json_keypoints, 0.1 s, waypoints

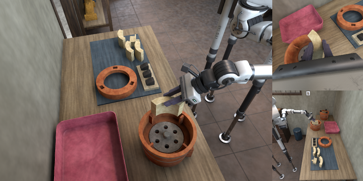R 772 -16 235, 52 -57 -64, -74 -67 -1, 30. Base. Camera 1158 250 834, -43 -49 -76, -71 70 -5
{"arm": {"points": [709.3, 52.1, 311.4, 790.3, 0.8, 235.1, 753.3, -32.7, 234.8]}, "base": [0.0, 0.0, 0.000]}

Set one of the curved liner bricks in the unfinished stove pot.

{"arm": {"points": [708.2, 53.3, 298.4, 778.3, -8.3, 222.3, 763.2, -22.1, 222.3]}, "base": [0.3, 0.1, 0.000]}
